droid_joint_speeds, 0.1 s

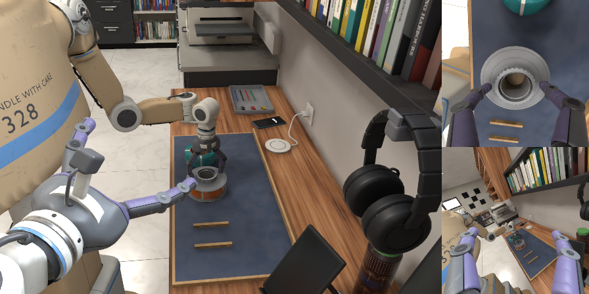R joints 46 77 -35 111 -25 51 -169, 378 -228 589, 16 98 -7, 90 -17 -39, 126, tips 0 -74 146, 0 74 147. L joints 14 5 35 78 -57 -95 -131, 346 406 92, 0 0 -100, 89 45 -1, 84, tips 0 51 146, 0 -50 147. Torso joints 652. Base. Camera 532 -587 850, -12 83 -54, 99 15 1

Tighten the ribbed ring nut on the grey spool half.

[0.00, 0.00, 0.00, 0.00, 0.00, 0.00, 0.00, 0.00, 0.000, 0.000, 0.000, 0.000, 0.000, 0.000, -0.14, -0.03, -0.27, 0.17, 0.97, 0.03, 1.39, 0.33, 0.000, 0.000, 0.000, 0.000, 0.000, 0.000, 0.000, 0.000, 0.000, 0.00]
